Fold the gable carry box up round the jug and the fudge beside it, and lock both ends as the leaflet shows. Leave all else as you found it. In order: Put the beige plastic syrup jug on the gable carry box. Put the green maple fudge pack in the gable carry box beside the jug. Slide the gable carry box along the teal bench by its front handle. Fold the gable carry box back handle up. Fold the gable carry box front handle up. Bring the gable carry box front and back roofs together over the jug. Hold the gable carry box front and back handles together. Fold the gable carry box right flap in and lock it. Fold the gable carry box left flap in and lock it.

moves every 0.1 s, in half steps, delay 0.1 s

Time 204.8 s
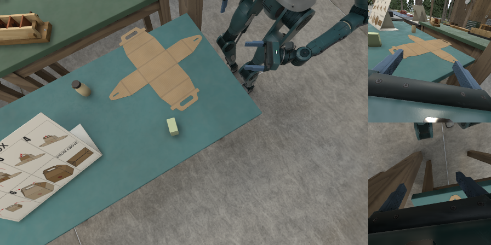C574 R532688454499600501551501414110e528660523 L559675370401508511512508599110e674655404

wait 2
B500502499
B500504498
B500506497
B499508496
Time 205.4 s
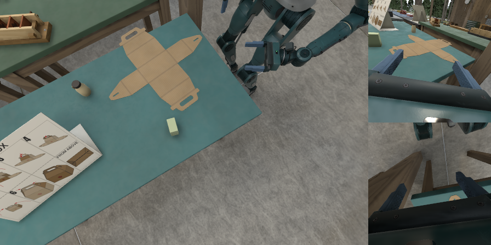C574 R533688453499600501551501414110e528660523 L559675370401508511512508599110e674655404

B499511495
B499512494
B500514493
B500516493
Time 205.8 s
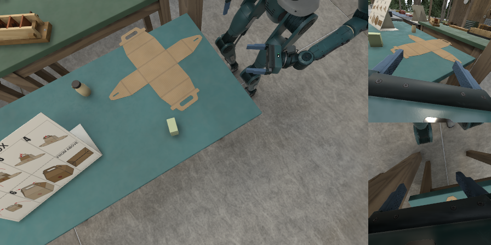C574 R535688450499600501549501413110e532660520 L560675366401508513514508599110e676655399

B499518492
B499519491
B499521490
B499523489
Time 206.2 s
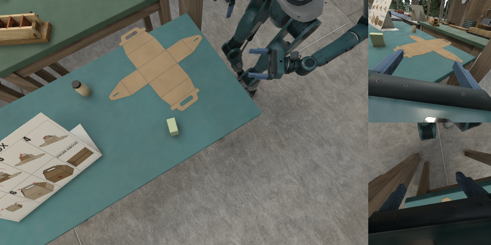C574 R540688445499600501547501412110e537660516 L562675361402508516516508598110e679655391

B499524488
B499526487
B499528487
B499529486
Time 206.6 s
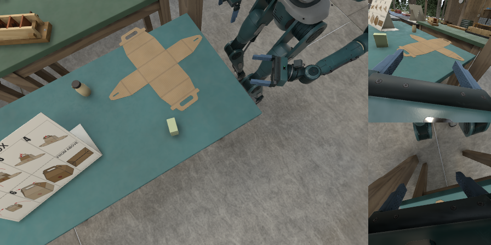C574 R545688439500600501544501410110e545660509 L564675353402508519520508598110e682655379

B499530486
B499531485
B498533484
B498534483
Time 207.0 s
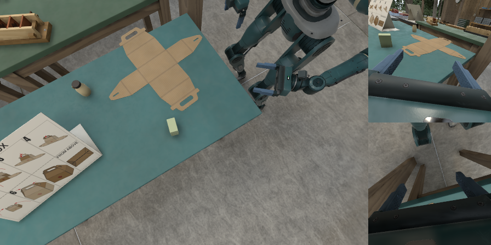C574 R552688430500600501540501408110e555660500 L567675344403508524524508597110e686655364

B499535483
B499536483
B499537483
B498537482
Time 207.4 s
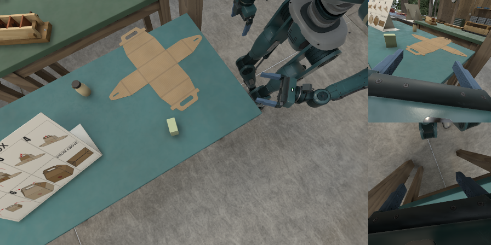C574 R559688419500600501535501406110e566660490 L569675332405508529529508595110e689655347

B498538482
B499539481
B499539481
B499539481
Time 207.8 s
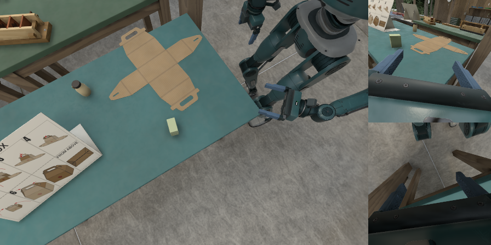C574 R566688407500600501529501404110e577660478 L572675320406508534535508593110e692655328

B498540481
B498540481
B499540481
B499540481
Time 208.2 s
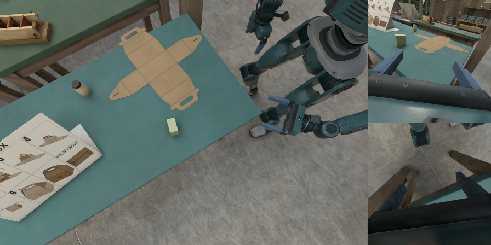C574 R572688395500600501524501403110e587660464 L573675307409508540540508591110e693655308

B499540481
B498540481
B498539481
B499539481
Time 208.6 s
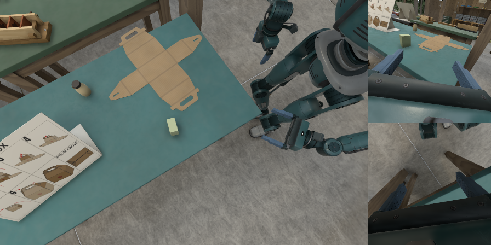C574 R578688382500600501518501402110e597660450 L574675294411508545546508589110e694655288

B499538482
B499537482
B498537482
B498536483
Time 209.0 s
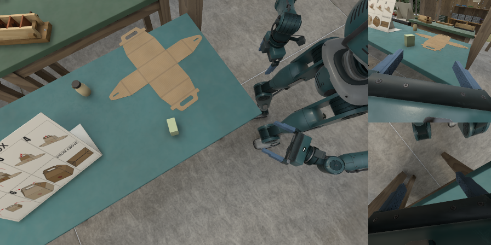C574 R583688369500600501512501401110e606660436 L573675282414508550551508586110e693655269

B499535484
B499534484
B499533484
B499532484
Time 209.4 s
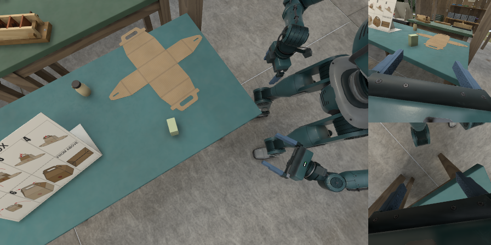C574 R586688357500600501507501400110e613660423 L573675271416508554555508583110e691655252

B499531485
B498529486
B498527487
B499526488
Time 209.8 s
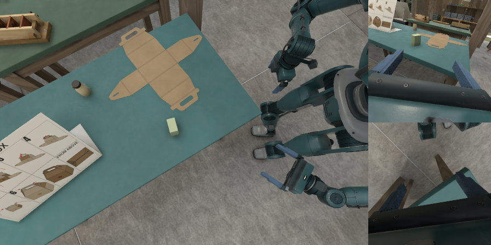C574 R589688347500600501502501400110e619660411 L572675261419508558559508581110e689655236

B499525488
B499523489
B499521490
B499520490
